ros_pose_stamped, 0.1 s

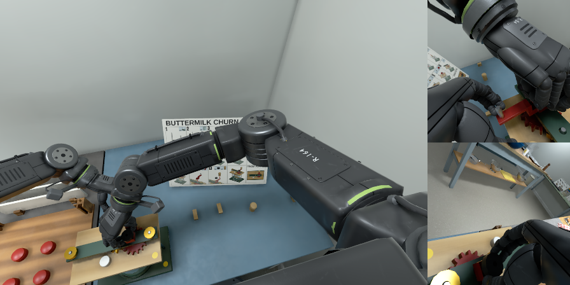R 318 172 241, 0 0 -100, -57 82 0, 25, tips 12 20 104, 20 58 105, 5 58 105, -8 34 55, -18 33 50. L 388 187 244, -47 1 -88, 1 100 0, 40, tips 12 -13 104, 20 -65 106, 5 -65 105, -8 -33 55, -18 -33 50. Base. Camera 128 -16 810, 60 -16 -79, -25 -97 0
right_pose: {position: {x: 0.3181, y: 0.1716, z: 0.2414}, orientation: {x: 0.296, y: -0.955, z: 0.001, w: 0.001}}
right_gripper: {position: 0.0252}
right_thumb: {thumb_x: 0.0120, thumb_y: 0.0203, thumb_z: 0.1042}
right_index: {index_x: 0.0203, index_y: 0.0582, index_z: 0.1053}
right_middle: {middle_x: 0.0054, middle_y: 0.0579, middle_z: 0.1049}
right_ring: {ring_x: -0.0084, ring_y: 0.0336, ring_z: 0.0553}
right_little: {little_x: -0.0179, little_y: 0.0327, little_z: 0.0497}
left_pose: {position: {x: 0.3877, y: 0.1874, z: 0.2444}, orientation: {x: -0.004, y: -0.970, z: -0.002, w: 0.241}}
left_gripper: {position: 0.0397}
left_thumb: {thumb_x: 0.0125, thumb_y: -0.0131, thumb_z: 0.1044}
left_index: {index_x: 0.0199, index_y: -0.0653, index_z: 0.1055}
left_middle: {middle_x: 0.0054, middle_y: -0.0655, middle_z: 0.1053}
left_ring: {ring_x: -0.0084, ring_y: -0.0335, ring_z: 0.0551}
left_little: {little_x: -0.0183, little_y: -0.0326, little_z: 0.0495}
base: {forward: 0.0000, left: 0.0000, turn_left: 0.000}

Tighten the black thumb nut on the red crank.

right_pose: {position: {x: 0.3178, y: 0.1709, z: 0.2417}, orientation: {x: 0.284, y: -0.959, z: 0.001, w: 0.001}}
right_gripper: {position: 0.0169}
right_thumb: {thumb_x: 0.0130, thumb_y: 0.0313, thumb_z: 0.1022}
right_index: {index_x: 0.0193, index_y: 0.0532, index_z: 0.1043}
right_middle: {middle_x: 0.0054, middle_y: 0.0539, middle_z: 0.1039}
right_ring: {ring_x: -0.0084, ring_y: 0.0336, ring_z: 0.0543}
right_little: {little_x: -0.0179, little_y: 0.0327, little_z: 0.0487}
left_pose: {position: {x: 0.3876, y: 0.1866, z: 0.2445}, orientation: {x: -0.004, y: -0.970, z: -0.002, w: 0.241}}
left_gripper: {position: 0.0399}
left_thumb: {thumb_x: 0.0125, thumb_y: -0.0130, thumb_z: 0.1044}
left_index: {index_x: 0.0198, index_y: -0.0652, index_z: 0.1055}
left_middle: {middle_x: 0.0051, middle_y: -0.0659, middle_z: 0.1054}
left_little: {little_x: -0.0180, little_y: -0.0327, little_z: 0.0493}
base: {forward: 0.0000, left: -0.0001, turn_left: 0.000}
